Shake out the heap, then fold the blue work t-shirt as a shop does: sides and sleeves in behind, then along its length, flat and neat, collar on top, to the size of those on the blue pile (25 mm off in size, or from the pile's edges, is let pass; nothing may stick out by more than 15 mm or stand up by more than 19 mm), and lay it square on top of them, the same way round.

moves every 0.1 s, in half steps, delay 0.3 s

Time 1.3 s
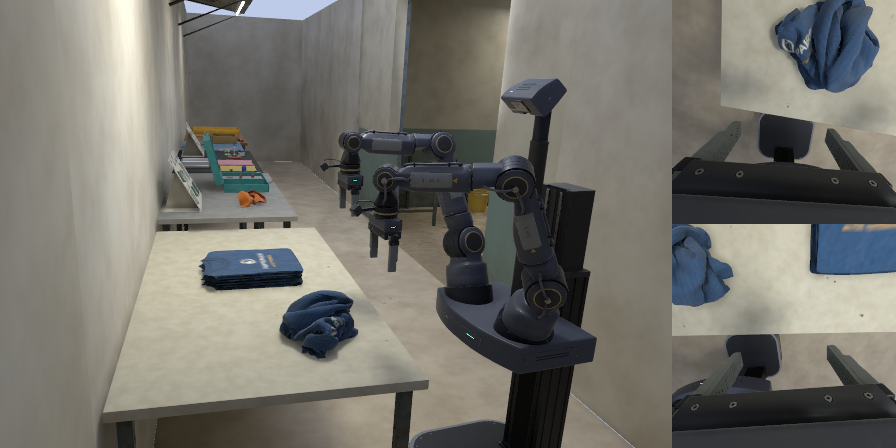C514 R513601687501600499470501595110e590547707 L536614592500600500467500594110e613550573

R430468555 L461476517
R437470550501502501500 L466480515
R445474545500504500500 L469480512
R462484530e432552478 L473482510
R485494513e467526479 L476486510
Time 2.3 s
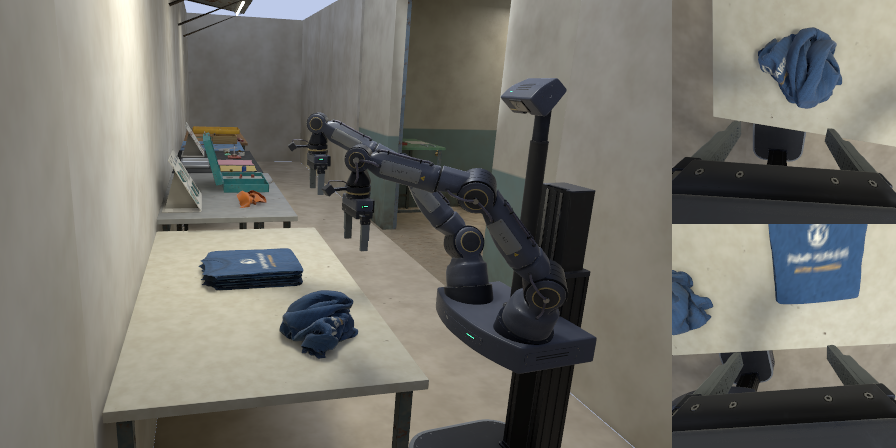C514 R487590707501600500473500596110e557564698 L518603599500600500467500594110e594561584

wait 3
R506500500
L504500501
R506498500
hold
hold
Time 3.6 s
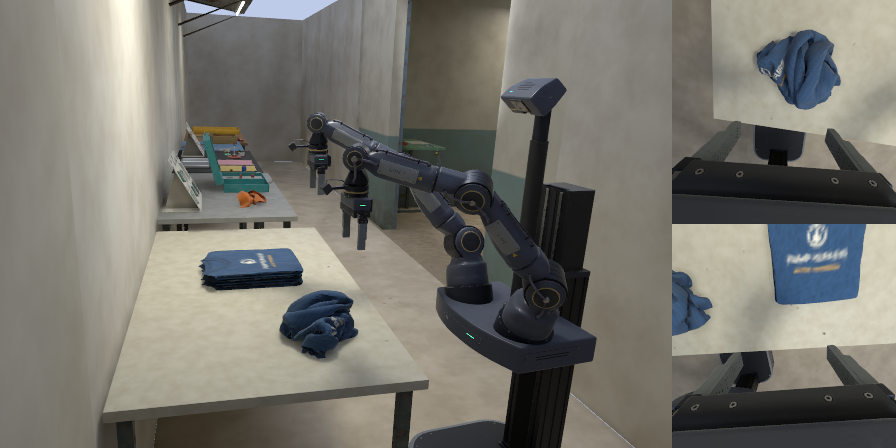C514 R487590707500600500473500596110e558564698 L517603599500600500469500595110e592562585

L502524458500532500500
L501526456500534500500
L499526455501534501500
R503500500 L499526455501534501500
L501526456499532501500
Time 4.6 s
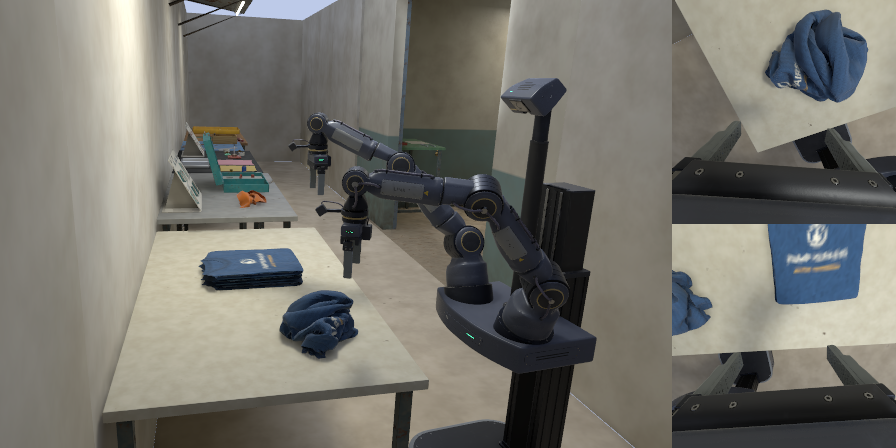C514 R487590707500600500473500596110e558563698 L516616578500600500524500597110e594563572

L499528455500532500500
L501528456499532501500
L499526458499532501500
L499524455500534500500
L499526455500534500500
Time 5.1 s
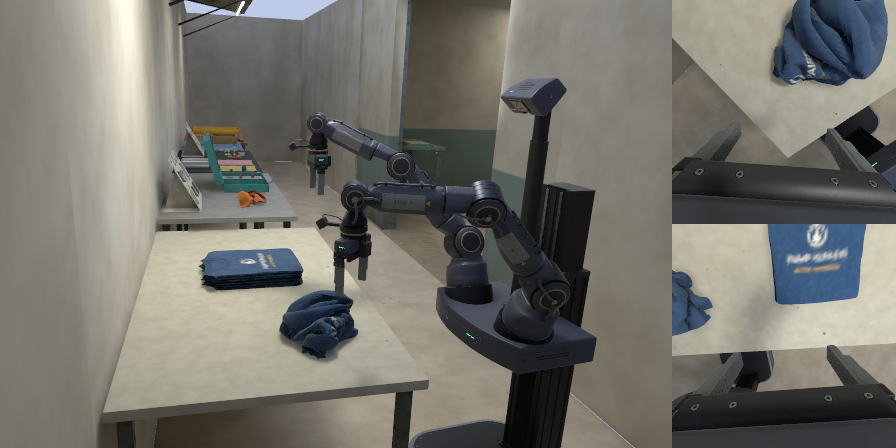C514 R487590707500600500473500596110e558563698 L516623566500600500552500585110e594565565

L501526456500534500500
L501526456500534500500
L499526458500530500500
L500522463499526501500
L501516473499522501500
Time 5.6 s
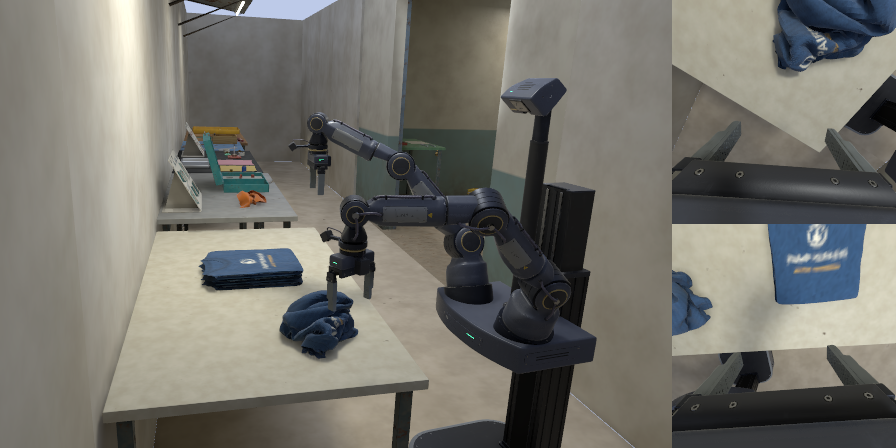C514 R487590707500600500473500596110e558563698 L515630555500600500576500566110e594569559

L501512482500516500500
L501508490500508500500
L501502496
hold
hold
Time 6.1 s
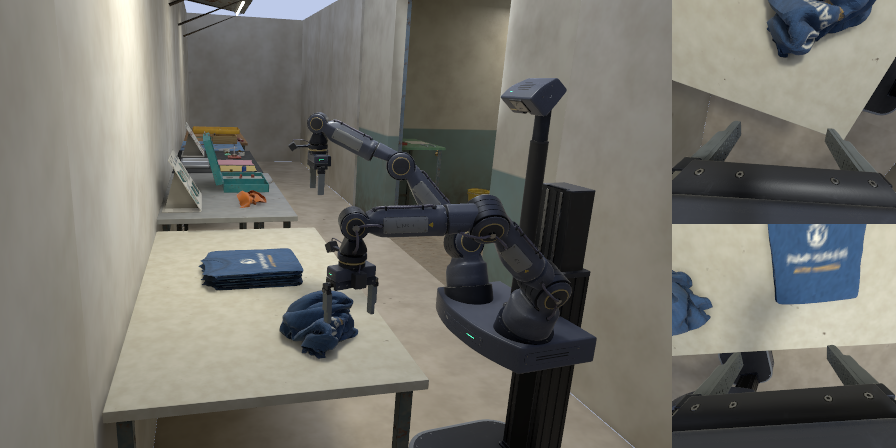C514 R487590707500600500473500596110e558563698 L515635547500600500587500549110e593572555

L496504507500496500497
L489510517500490500492
L479516527500482500500
L472520534500476500485
L468524541500472500500
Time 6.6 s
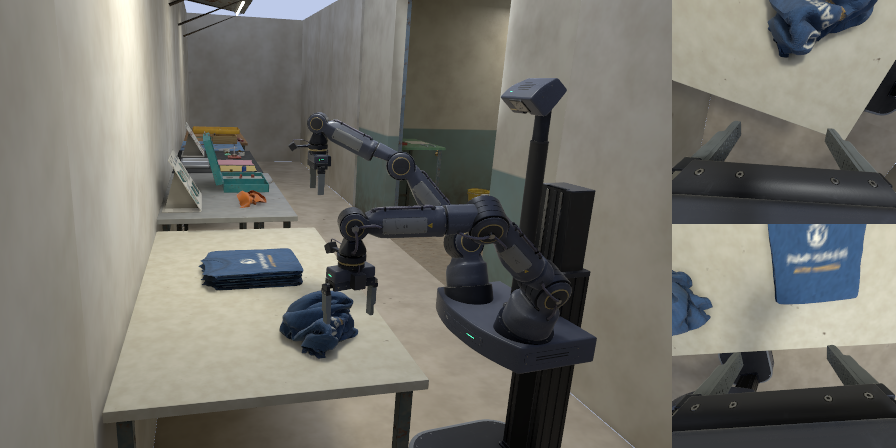C514 R487590707500600500473500596110e558563698 L514635548500600500586500551110e592572555

L464526546501470501494
L462528547500468503500
L462528547499468501493
L462526547500468500500
L462528547500466500493
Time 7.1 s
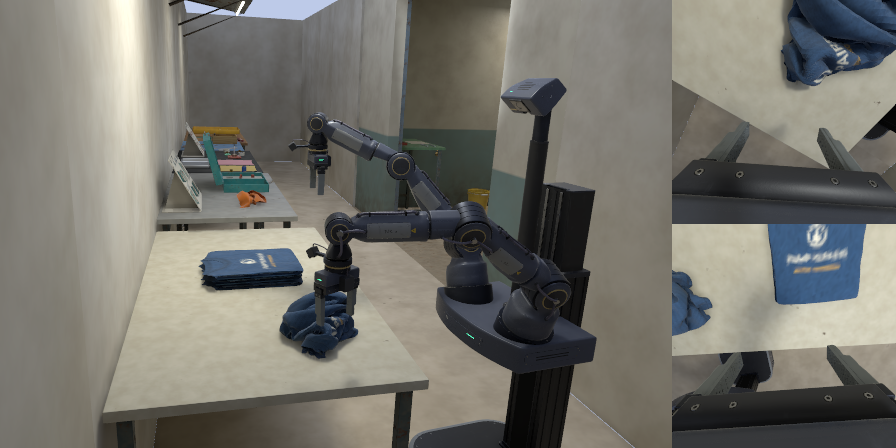C514 R487590707500600500473500596110e558563698 L506641558500600500572500569089e585578561

L467532543500468500500
L469538537500470500500
L479548524501480501500
L487556516
L497548506
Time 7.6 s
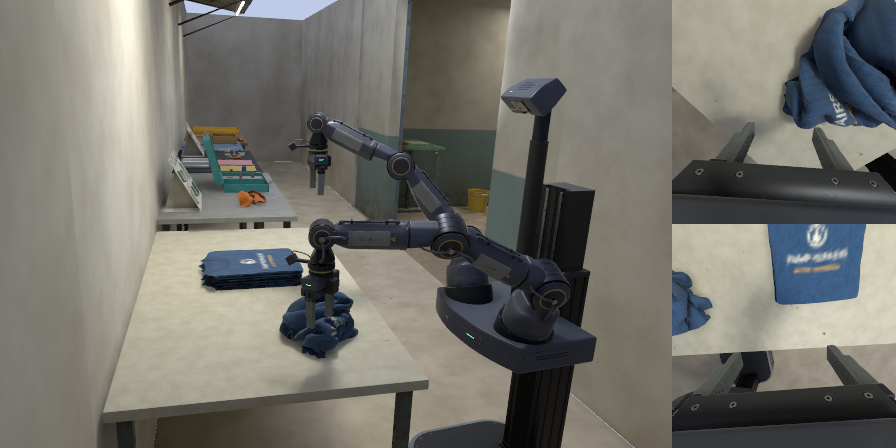C514 R487590707500600500473500596110e558563698 L496649570500600500549500587075e575588571

L500540503
L501522499
hold
hold
hold
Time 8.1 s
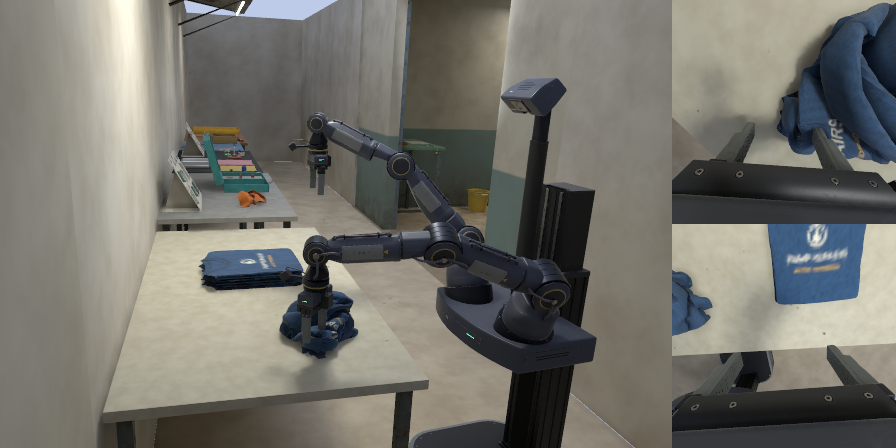C514 R487590707500600500473500596110e558563698 L493661573500600500543500590075e571594573

L503502500
L503506500
L503510500
L501512499
L501514499
L501514501
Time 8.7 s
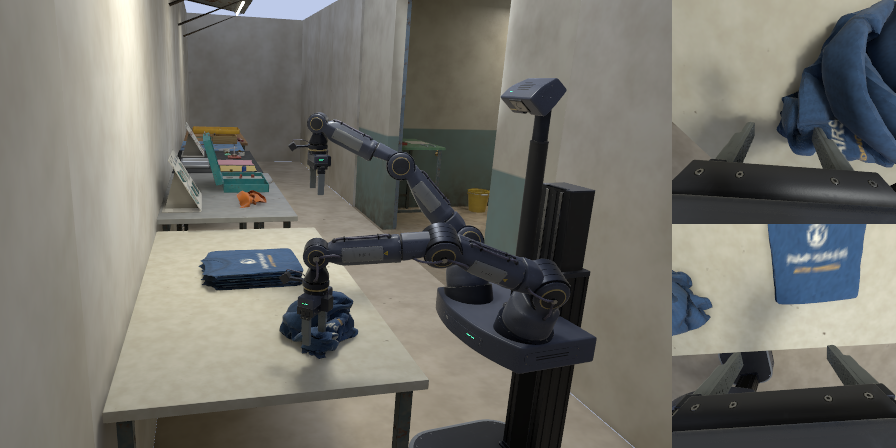C514 R487590707500600500473500596110e558563698 L493662572500600500543500590075e571594572

L501512501
L503512500
L503512500
L503512500
L500512500
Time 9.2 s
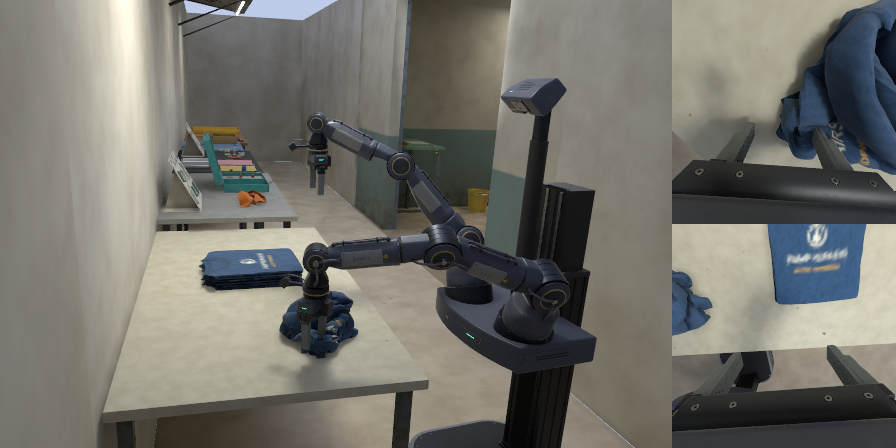C514 R487590707500600500473500596110e558563698 L493665573500600500543500590075e571595572

L501514499
L501514501
L503512500
L503512500
L501514499
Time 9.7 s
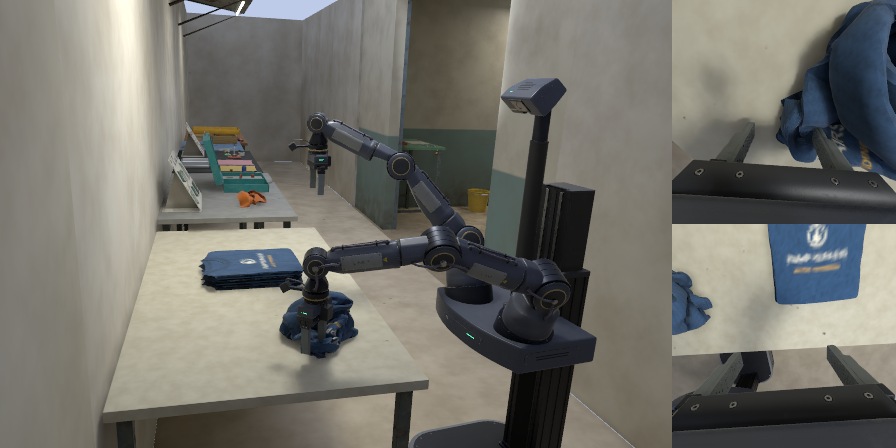C514 R487590707500600500473500596110e558563698 L493668572500600501543500590075e571596572

L500514500
L501514499
L501516499
L503516500
L503498500
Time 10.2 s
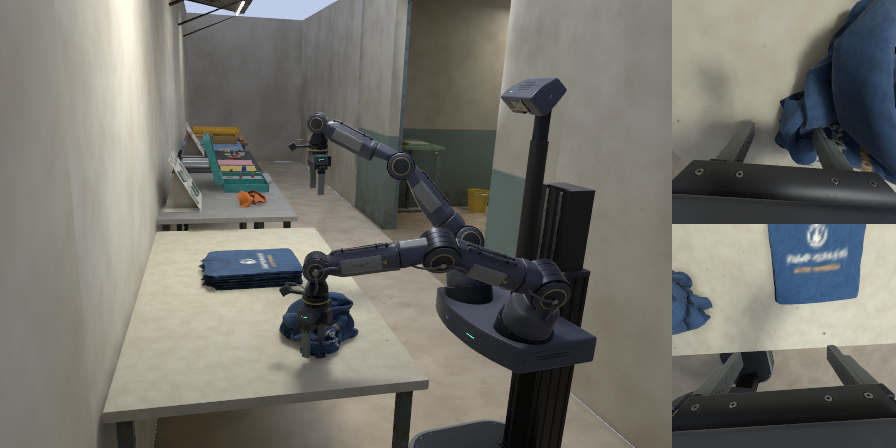C514 R487590707500600500473500596110e558563698 L493670573500600501543499590075e570597572

hold
L501502499
hold
hold
hold
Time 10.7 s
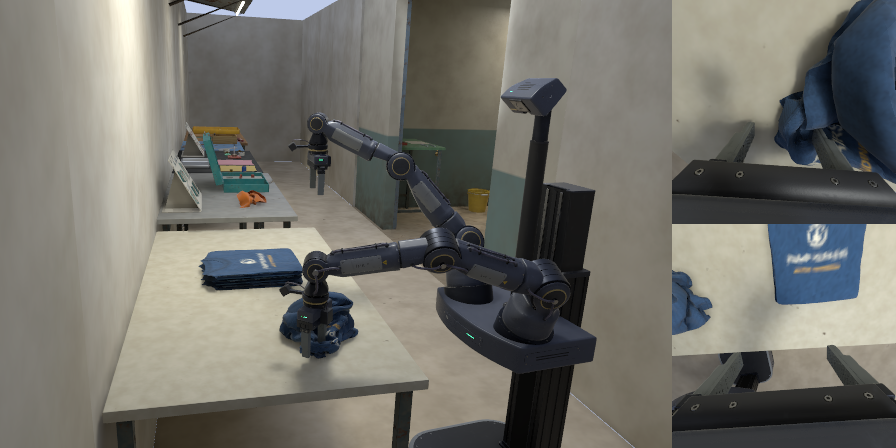C514 R487590707500600500473500596110e558563698 L493670573500600501543499590075e570597571

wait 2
L501504499497500500460
L501504499497500500460
L501504499497500500460
L501504499499500501460
L501504499499500501460
L503502497500500500490
L503504497499500499490
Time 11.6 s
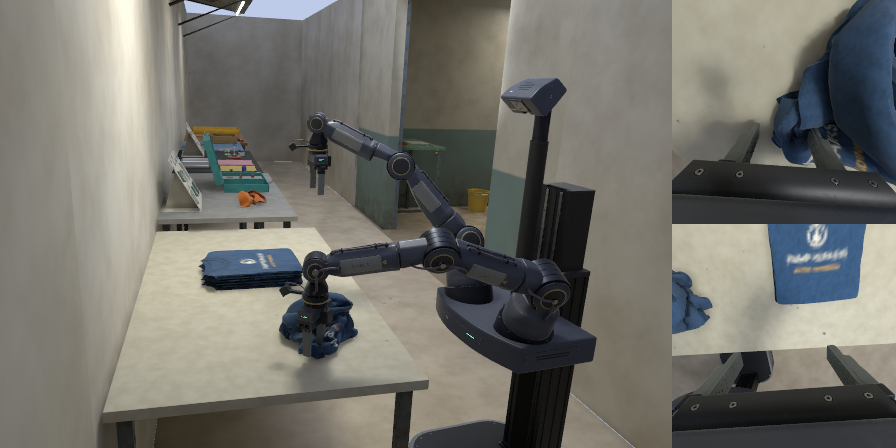C514 R487590707500600500473500596110e558563698 L493670573500600500544500590055e570598572

L503504497497500500490
L501504499499500501491
L501504499500500500491
L501506499500500500494
L501506499499500499494
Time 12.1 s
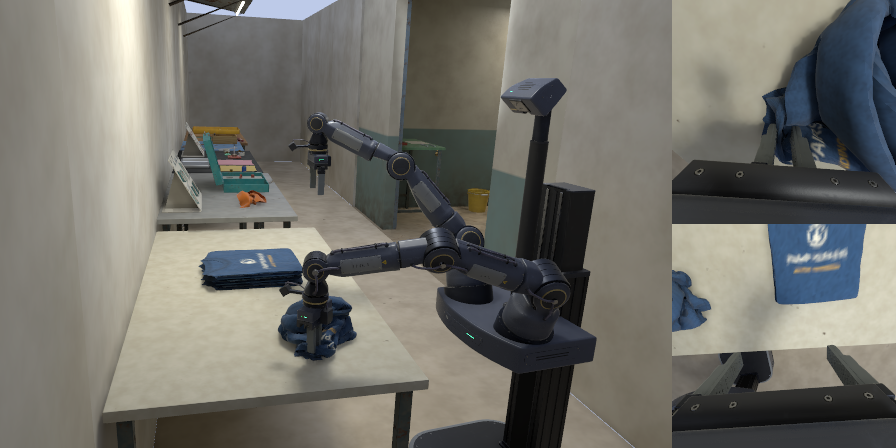C514 R487590707500600500473500596110e558563698 L493670573500600500544500590017e570597572

L503504497497498500495
L501506499499498501495
L501504499500500500495
hold
hold
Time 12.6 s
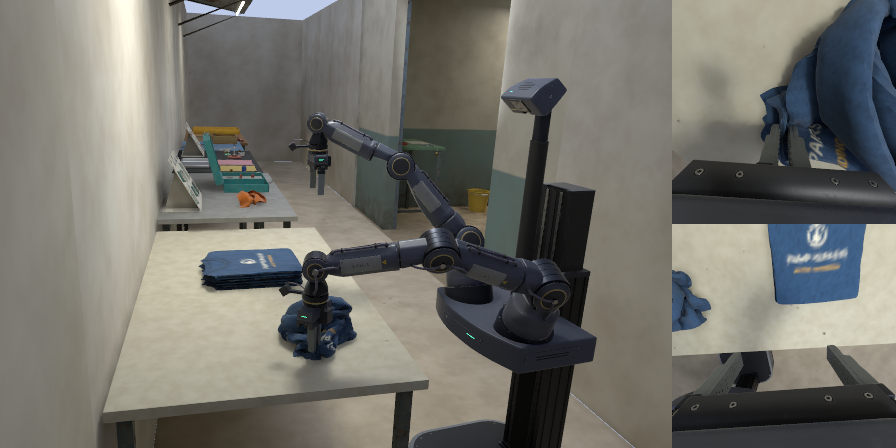C514 R487590707500600500473500596110e558563698 L493670573500600500543500590010e570598572

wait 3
R503498500
R503492500e500492500 L501498499e500490500
R503480500e500478500 L501484499e500478500
R503464500e500462500 L501468499e500464500
R503452500e497458500 L501454499e501454499
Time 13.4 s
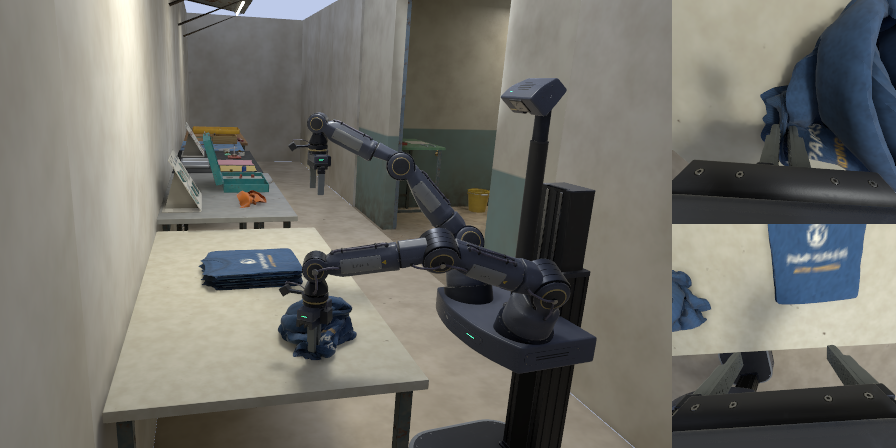C514 R487590707500600500473500596110e558564698 L493670573500600500544499590009e570598572

R503444500e493460499 L503444500e501450499
R503446500e494460497 L503444500e503450500
R501448499e499456499 L501448499e501452501
R501454499e500454500 L501454499e500454500
R503452500e500454500 L501450501e500452500
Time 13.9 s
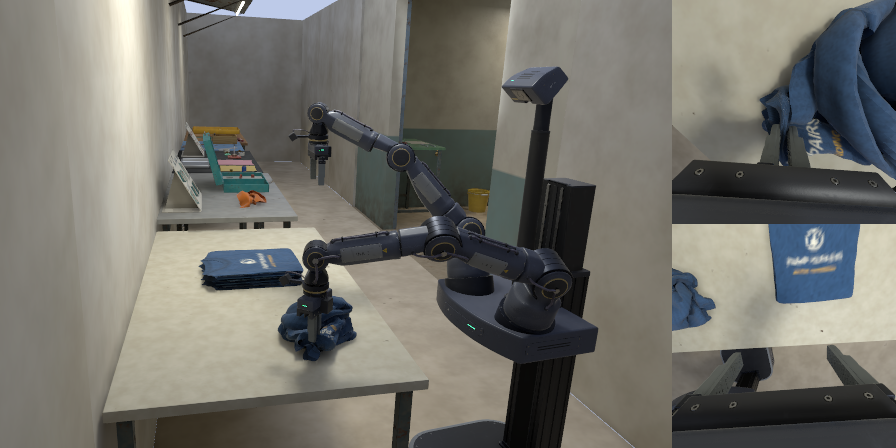C514 R487580707500600500473500596110e557555698 L493661573500600500544500590009e570589572

R503452500e500454500 L501450501e500452500
R503452500e500454500 L503450500e500452500
R503452500e500454500 L501454499e500454500
R501454501e500456500 L501454499e500454500
R503454500e499454501 L503454500e500454500
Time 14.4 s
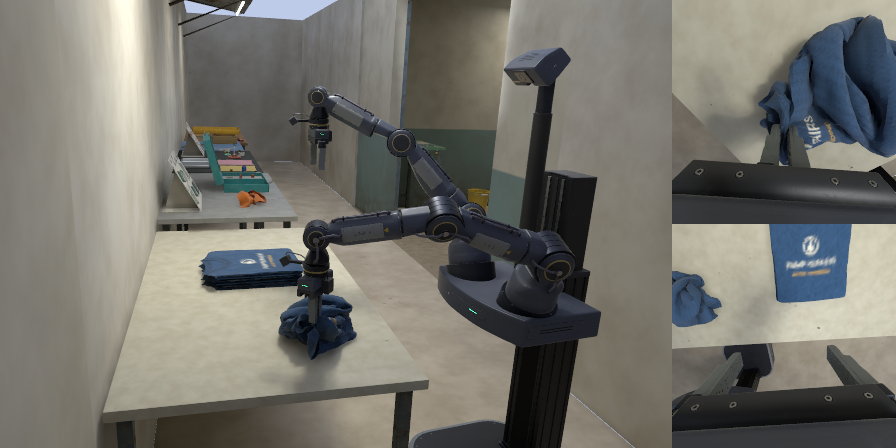C514 R487567707500600500473500596110e557543698 L493648573500600500544500590009e570576572

R503462500e501452501 L503460500e500456500
R503474500e507458501 L503474500e499468499
R501488499e504476501
Re500494500
hold
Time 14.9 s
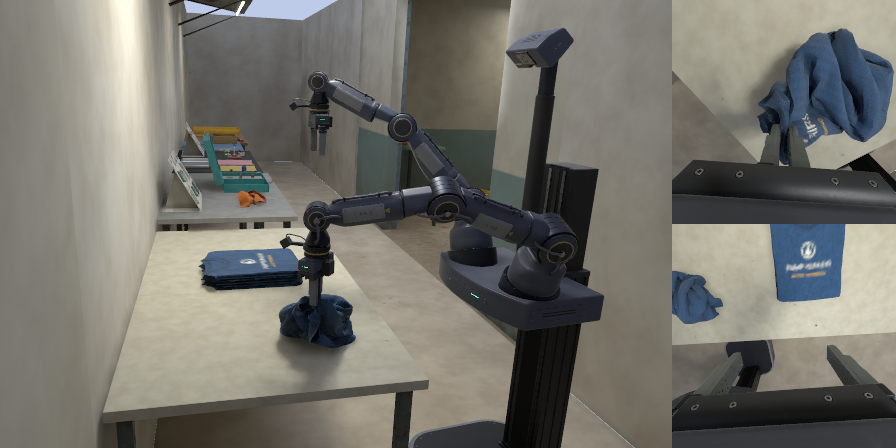C514 R487555707500600500473500596110e557531698 L493636572500600500544500590009e570564572

hold
hold
hold
hold
R506500500499502499500e498500490 L501488504500500506500
R508498497e497500483 L503476508499500510500
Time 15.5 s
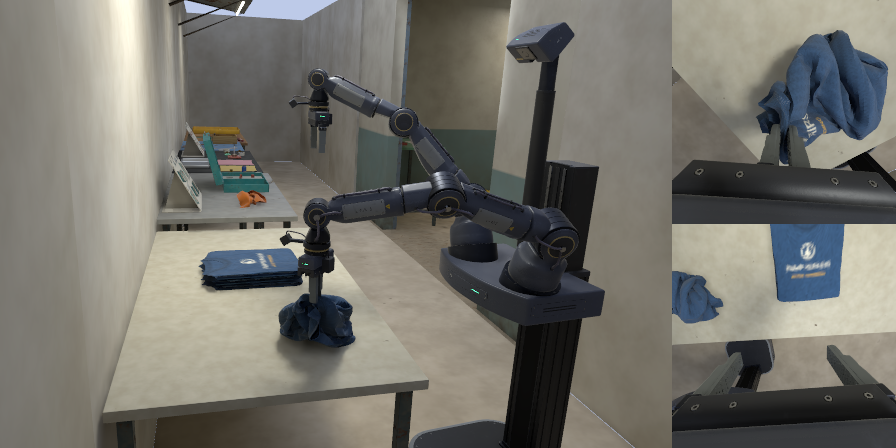C514 R487554707500600500473500596110e558528698 L493635572500600500544500590009e570562572

R508498494499502499500e498500487 L504460513499500516500
Re499500496 L507454515500498517500
L506466511
hold
L503500500500500500500
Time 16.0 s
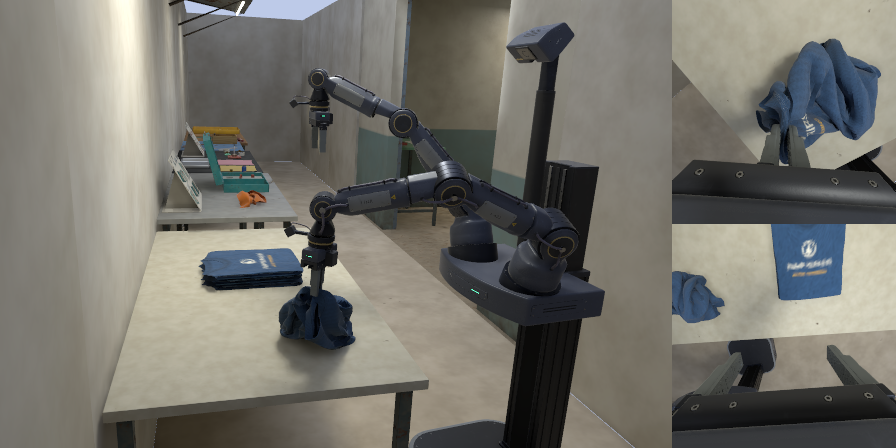C514 R488554706501600499475501597110e558527696 L494630574492600499543504590009e573555571

hold
hold
hold
hold
hold
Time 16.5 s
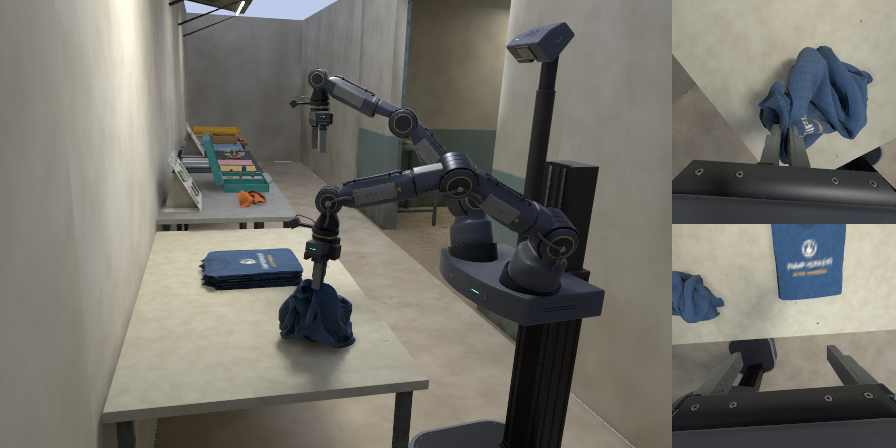C514 R488554706501600499475501597110e558527696 L494627576489599500543505590009e576549570

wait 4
R514508494499500504500 L501490501500500503500
R525518486497500509500 L503480506500500506500
R542528477497500514500 L506468508499500510500
R548534471497500517500 L504462510500500511500
R551534468495504514500 L506454511500500514500
R545530468490508510500 L506448514500500514500
R532518473486516503500 L506444514499500516500
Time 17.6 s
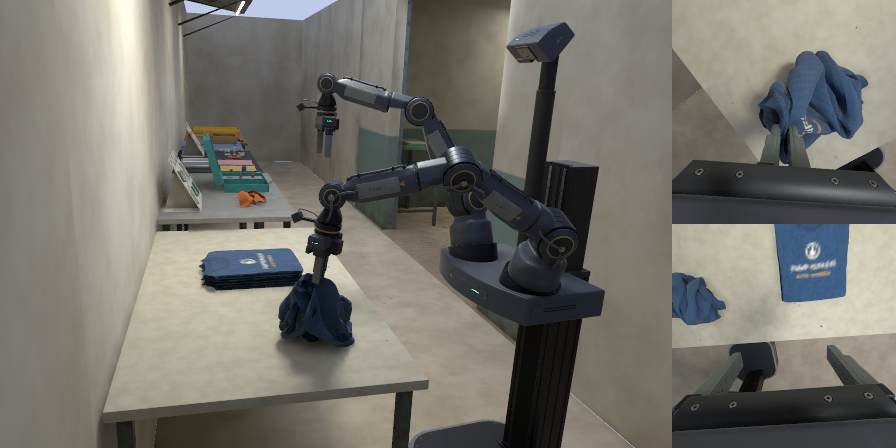C514 R493559703494600498475501597110e570518697 L494622577485599499542507590009e578546570

R522506477483524495500 L504444513499500516500
R512498481481528490500 L506446514499500516500
R510494484480528489500 L506444514500500514500
R510494484479528490500 L506444514500500514500
R508492483480528492500 L506444514499500516500
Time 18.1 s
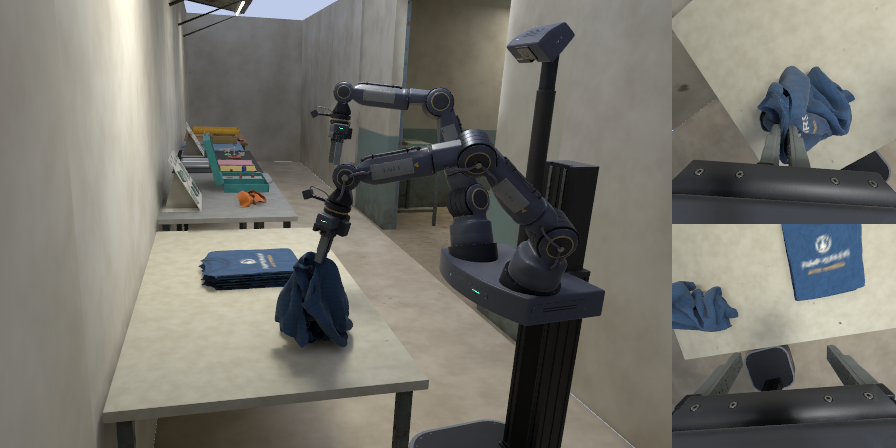C514 R502563696490599489488510599110e586511702 L495609580472596499541513590009e586535570

R508492483481528490500 L507444515499500516500
R508492483481528490500 L507444513499498516500
R508494483480528489500 L507444513499498516500
R507492484479530490500 L506442514500500517500
R505492483480528492500 L506442511499500516500
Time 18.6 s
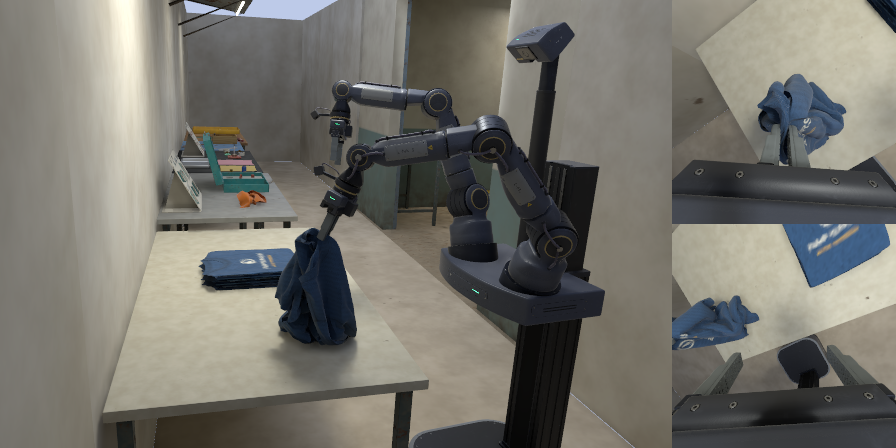C514 R503562692494596474514527595110e585512702 L496595584459591498539519590009e595527571

R507492482481528490500 L504442510499500516500
R507492484481528490500 L504444510499500516500
R507492484481528490500 L502444507497502517500
R505492483480528492500 L502440507496502518500
R505492483480528492500 L503440506496502516500
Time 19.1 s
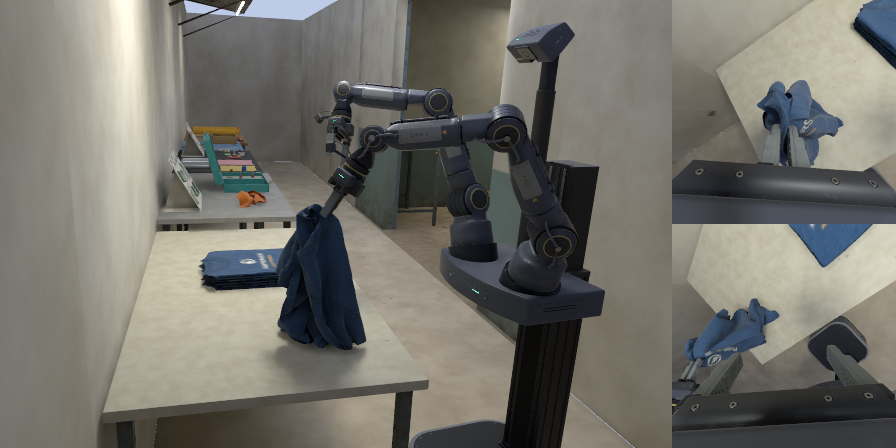C514 R504560687494591459541540582110e585512703 L497580587447585498535525590009e603520572

R505492483481528490500 L501440504496502516500
R505492483481528490500 L501440504497502517500
R505490483480528492500 L503440503497502517500
R505490486480528492500 L503440503496502518500
R505492486480530489500 L501440504496502518500
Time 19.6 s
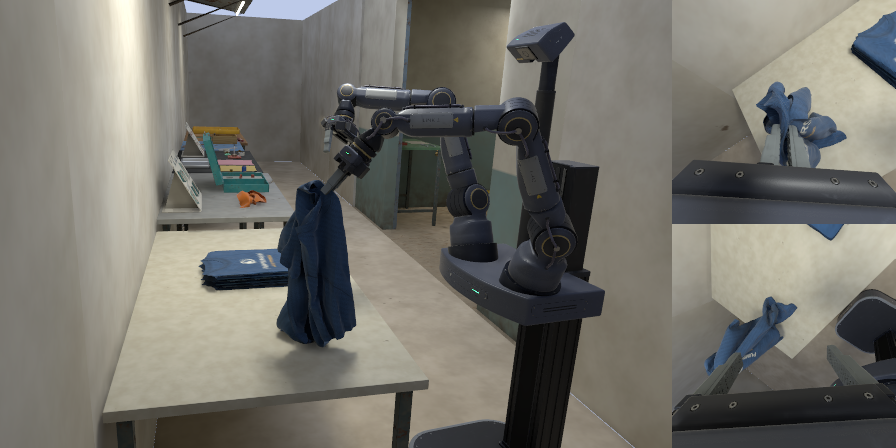C514 R505558683489584446563548561110e589511705 L497565588436576496533532589009e610516572

R505492486480528489500 L501442504496500516500
R504490484480528492500 L501440504496500516500
R503486486480528492500 L501438504496502518500
R507480487479520488500 L503440503496502518500
R510472487474512486500 L503442503496502516500
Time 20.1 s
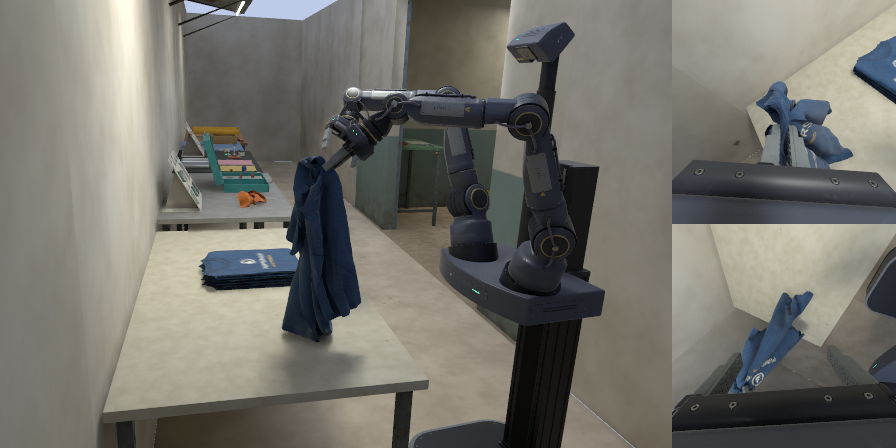C514 R505556679481574436580550534110e594510708 L497550589425566495529539587009e616513573

R511466489471506483500 L501442504496502516500
R514462489470504482500 L501440504497502517500
R513460490470502482500 L501440504497502517500
R511458489469502483500 L501438504496502518500
R513458490469504483500 L501440504496502518500
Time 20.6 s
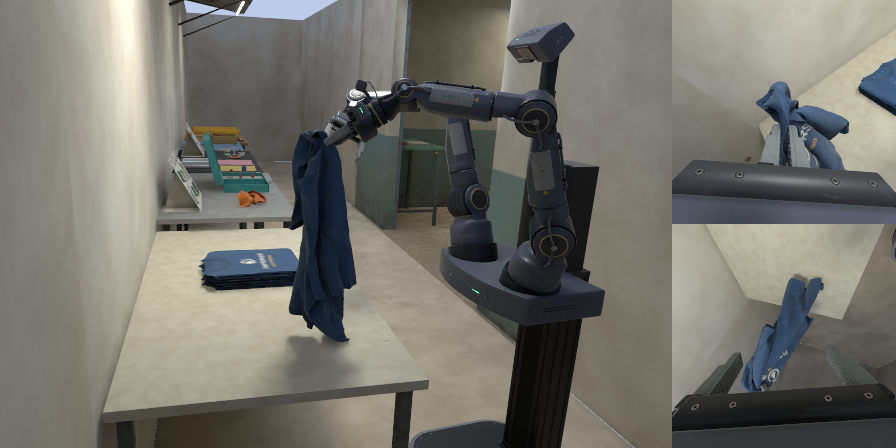C514 R507549676480562424589544512110e597510709 L497535590417555495525546585009e620511573

R514458489469504483500 L503440503496500518500
R513458490469502483500 L504440504496500516500
R511458489467502482500 L503438506497502517500
R511458491470502482500 L503440503497502517500
R513458490470502482500 L504440504496502518500
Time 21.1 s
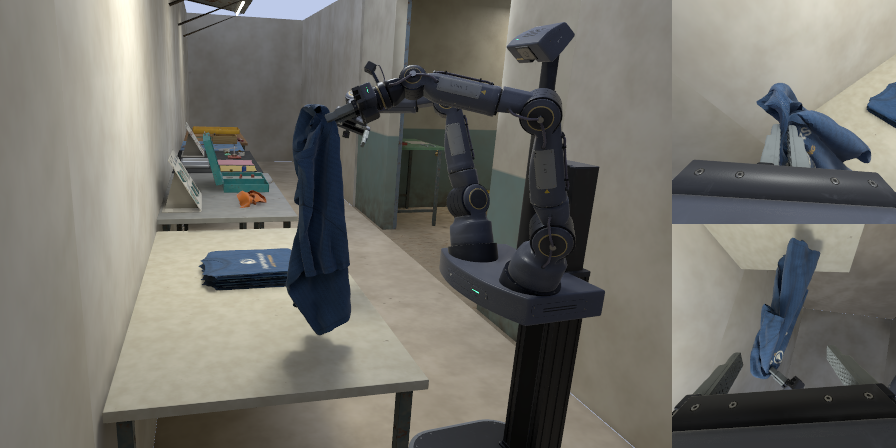C514 R510538673485542410595531499110e595510709 L497520591409542494519552584008e624510574

R511456491469504483500 L504438504496502518500
R511458491469504483500 L504440504496502516500
R511458494471504483500 L503444503496502516500
R511464494473502485500 L503448503497502514500
R507470496479502488500 L503460503499500513500
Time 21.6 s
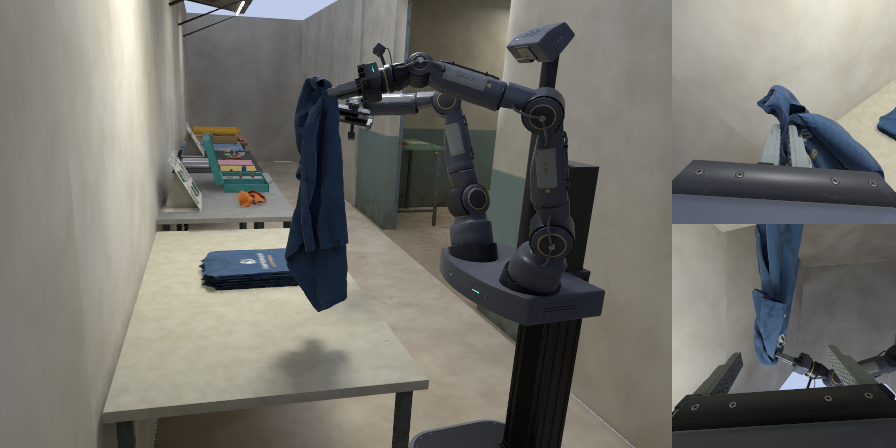C514 R512527671488518402599514490110e595510710 L497504593404528495512556582008e625509574

R504480496486500492500 L503470503499500510500
R504488499491500497500 L503484503
hold
hold
R501500499500500500500
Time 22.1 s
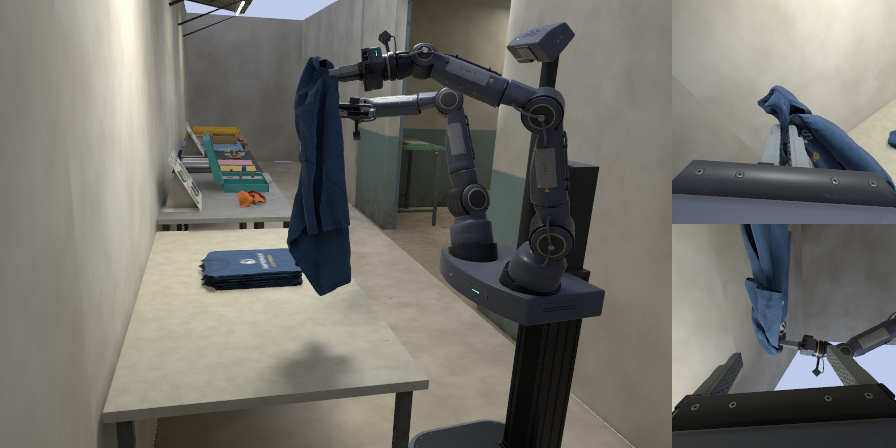C514 R513519670487501401599500487110e597510710 L497494594402518496508559580008e625509575

hold
hold
hold
hold
hold
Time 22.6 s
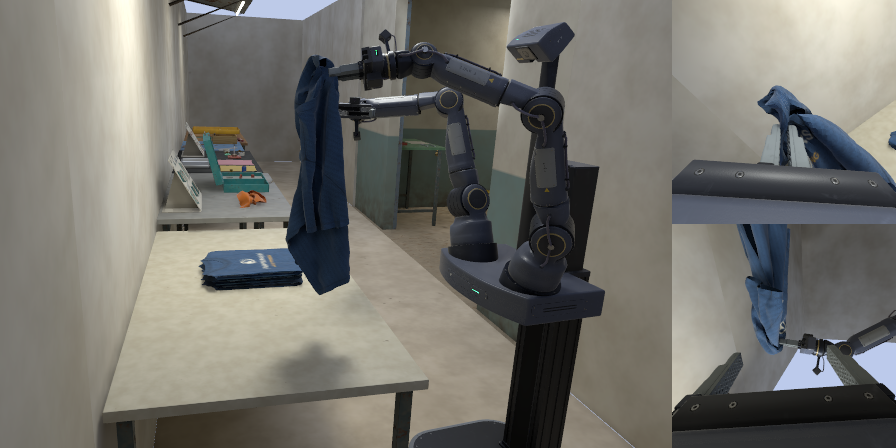C514 R513519670487500401599500487110e597510710 L497493594402518496508559580008e625509575

hold
hold
hold
hold
hold
hold
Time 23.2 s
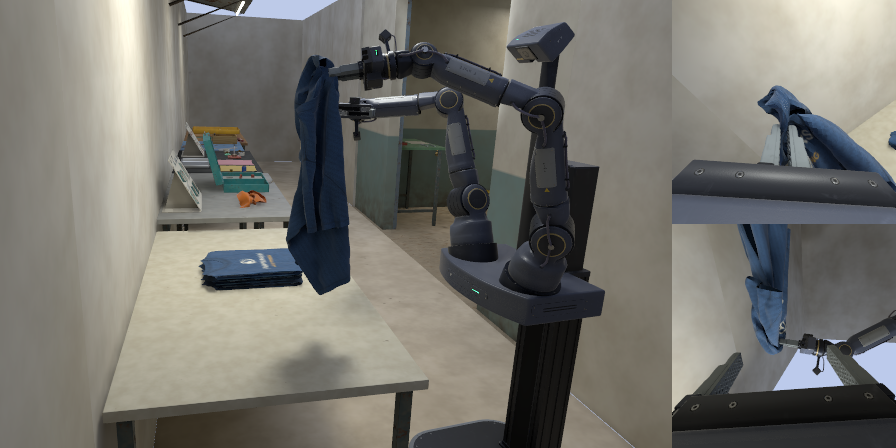C514 R513519670487500401599500487110e597510710 L497493594402518496508559580008e625509575

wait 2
R504502499 L507500498499504501500
R503504497500500500496 L510504498499508501500
R503508494497500500500 L516510498500512500500
R503510494497500500492 L518514498500516500500
R503512494497498500500 L524514498500520500500
R503512494499498501497 L527516498500522500500
R501514493497498500500 L527516498500524500500
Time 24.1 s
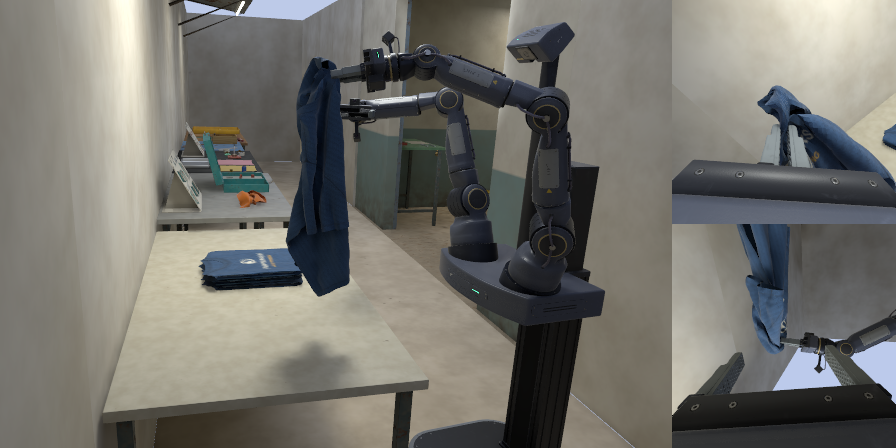C514 R514521669487498401599500487102e597510710 L499495594402519502513559580008e627509573

R501514493497498500496 L527516498500524500500
R501514493 L527516498500524500500
R500514494497500500496 L528516500500524500500
R503514494496500501500 L528518500500524500500
R503514494496498501497 L528518500499524501500
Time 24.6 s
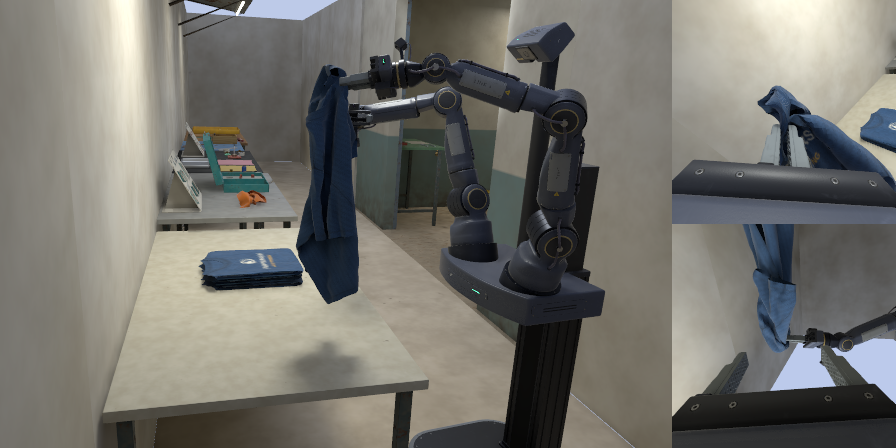C514 R513524667489496401599500489095e595510710 L505499593404519521528559576008e634510564

R503514494 L528518500499524501500
R501514493497498500496 L527516498500524500500
R501514493 L527516498500524500500
R500514494497500500497 L527516498500524500500
R501512496497500500500 L527516498500522500500
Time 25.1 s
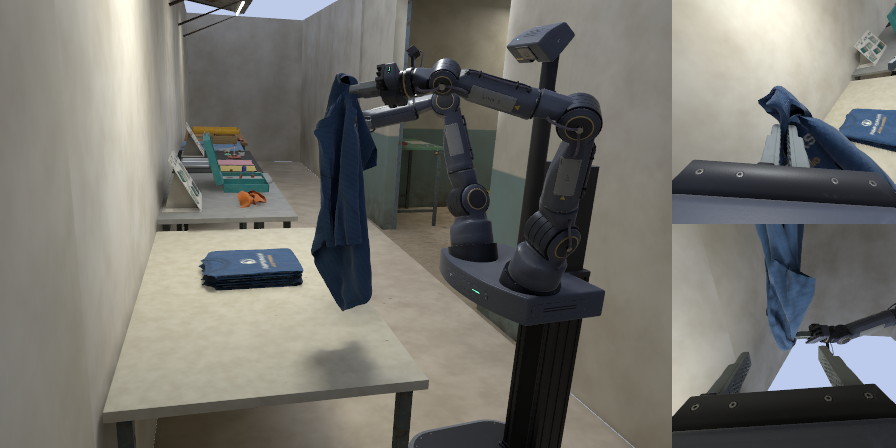C514 R513527666490494401599500490084e594511709 L512504593410518540543559568008e639512557

R501510496497498500500 L524514501500520500500
R501508496 L520510500500516500500
R503506497 L514508500500512500500
R503504500
R503502500 L506502500
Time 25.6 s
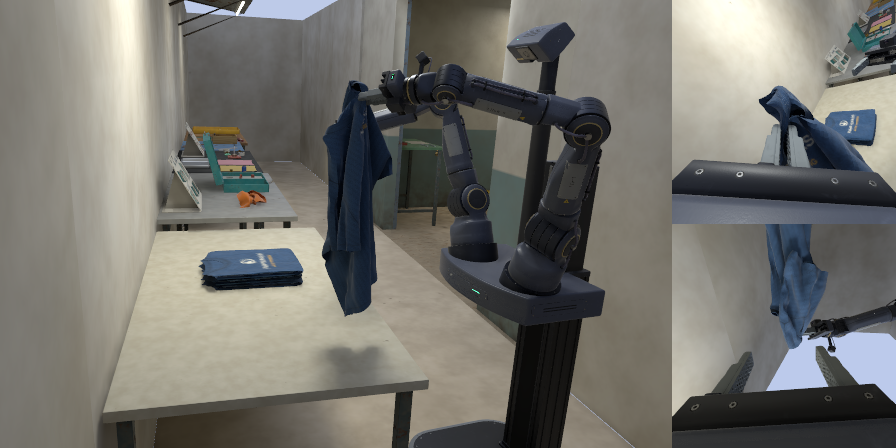C514 R513530664491491401600500491081e592511709 L518508592420519556555559559008e641514552

hold
hold
hold
L501498501500502500500
hold
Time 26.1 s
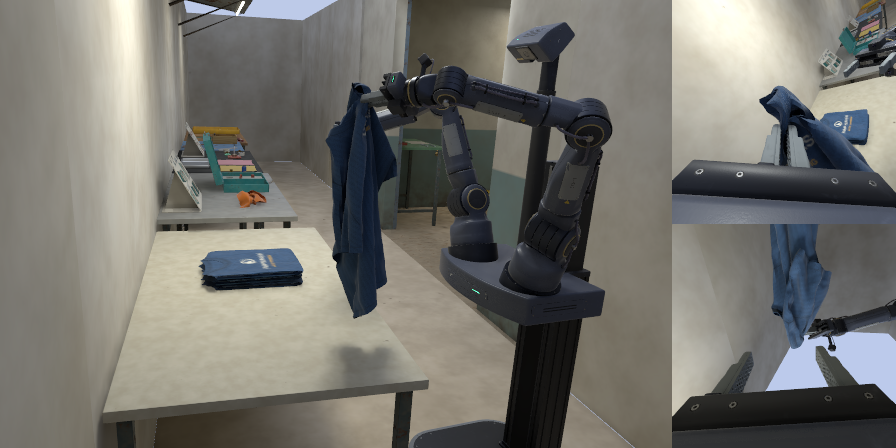C514 R513531664491491401600500491081e591511709 L519508592422519559557559557008e641515551

L503500500
hold
hold
hold
hold
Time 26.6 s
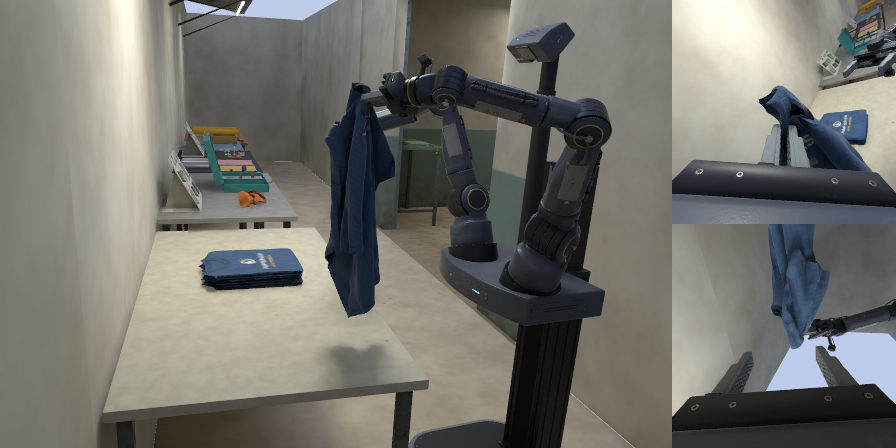C514 R513531664491491401600500491081e591511709 L519508592422519560558559556008e641515551

hold
hold
hold
hold
hold
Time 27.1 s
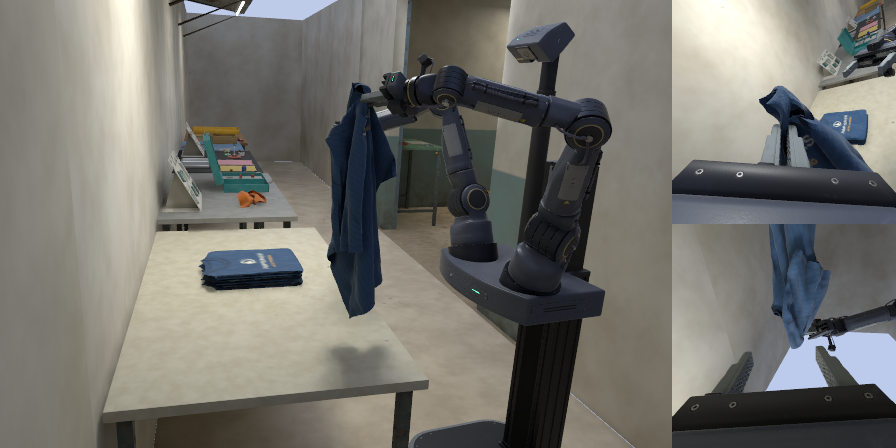C514 R513531664491491401600500491081e591511709 L519508592422519560558559556008e641515551

hold
hold
hold
hold
hold
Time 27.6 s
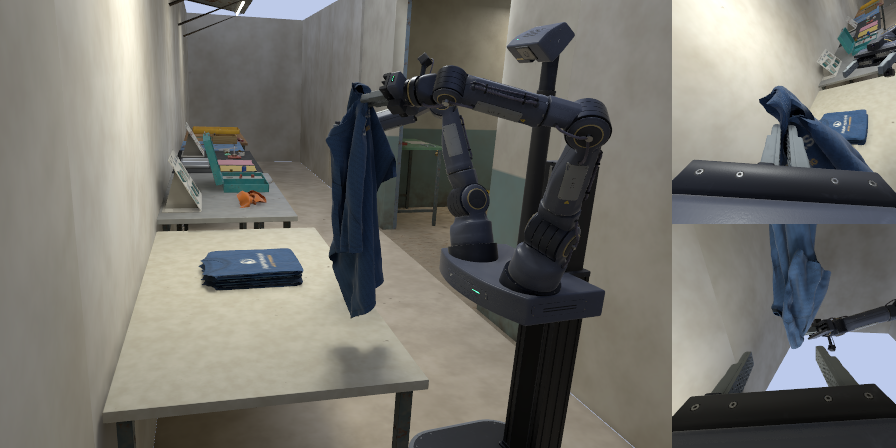C514 R513531664491491401600500491081e591511709 L519508592422519560558559556008e641515551

hold
hold
R501496490500500500497
R501492476501498501495
R502486460503498500500
R501484450503498500500
